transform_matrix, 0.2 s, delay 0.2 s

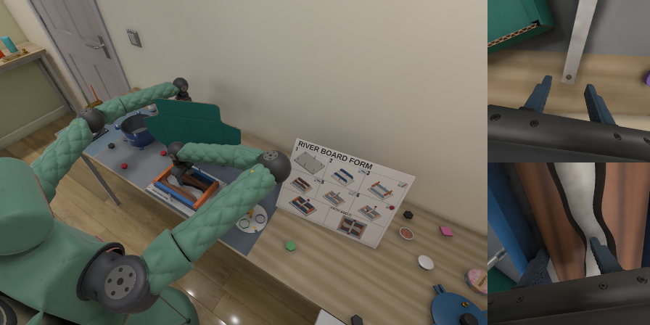R 633 -22 31, 0 0 -100, -98 20 0, 65. L 1058 207 80, 1 0 -100, 37 93 0, 52. Base. Camera 22 -593 1039, 61 25 -75, 36 -93 -1
right matrix: -0.201 -0.980 0.002 0.633 -0.980 0.201 -0.003 -0.022 0.002 -0.002 -1.000 0.031; gripper: 0.065
left matrix: -0.929 0.371 0.005 1.058 0.371 0.929 0.001 0.207 -0.005 0.003 -1.000 0.080; gripper: 0.052
base: 0.000 0.000 0.000

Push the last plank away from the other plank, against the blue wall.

right matrix: -0.201 -0.980 0.003 0.633 -0.980 0.201 -0.003 -0.021 0.002 -0.003 -1.000 0.042; gripper: 0.061
left matrix: -0.929 0.371 0.005 1.058 0.371 0.929 0.001 0.207 -0.004 0.003 -1.000 0.080
